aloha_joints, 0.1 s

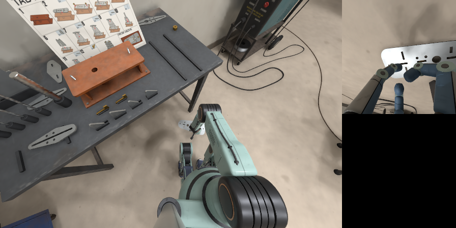R joints -4 99 71 -124 21 96, 364 -39 98, 15 -27 -95, 85 53 -2, 9, tips 0 0 147, 17 9 108, -16 10 108. Torso joints 24. Base. Camera 78 212 1242, 37 2 -93, 5 -100 0
[-0.066, 1.727, 1.245, -2.165, 0.370, 1.680, 0.07, 0.000, 0.000, 0.147, 0.017, 0.009, 0.108, -0.016, 0.010, 0.108, 0.024, 0.000, 0.000, 0.000]

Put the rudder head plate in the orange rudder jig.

[-0.067, 1.728, 1.243, -2.159, 0.370, 1.676, 0.07, 0.000, 0.000, 0.147, 0.017, 0.009, 0.108, -0.016, 0.010, 0.108, 0.024, 0.016, 0.025, -0.050]
